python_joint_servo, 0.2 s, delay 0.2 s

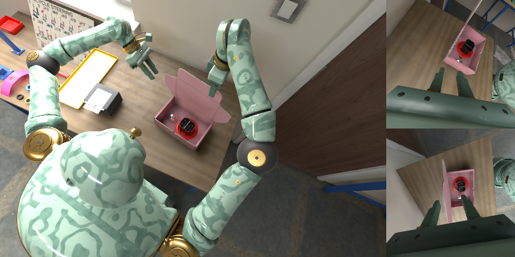R joints 140 9 -99 58 -108 134 -94, 573 -69 1109, -2 -1 -100, -100 -8 2, 50. L joints 108 56 -80 91 151 -91 -11, 571 211 968, 2 -66 -75, -95 -24 18, 30. Torso joints 183. Base. Camera 191 -155 1641, 36 12 -93, 53 -84 10
right.servo_j([2.444, 0.160, -1.730, 1.017, -1.893, 2.336, -1.634])
right.gripper.move(0.050)
left.servo_j([1.877, 0.979, -1.399, 1.582, 2.633, -1.586, -0.198])
left.gripper.move(0.030)
torso.move(0.183)
base.move(0.000, 0.000, 0.000)

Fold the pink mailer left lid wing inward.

right.servo_j([2.417, 0.023, -1.760, 0.811, -1.909, 2.346, -1.606])
left.servo_j([1.727, 0.821, -1.230, 1.210, 2.818, -1.720, -0.674])
left.gripper.move(0.024)
